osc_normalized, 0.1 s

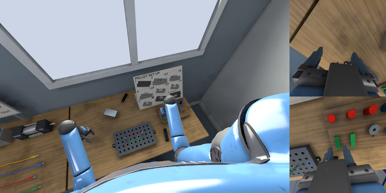R 436 -278 67, 0 0 -100, 5 -100 0, 34. L 396 290 124, 0 0 -100, 64 -77 0, 94. Base. Camera 100 -20 901, 55 -16 -82, -27 -96 0

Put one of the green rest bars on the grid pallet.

[0.003, -0.002, -0.039, 0.000, 0.000, 0.000, 0.27, 0.000, 0.000, 0.000, 0.000, 0.000, 0.000, -1.00, 0.000, 0.000, 0.000]
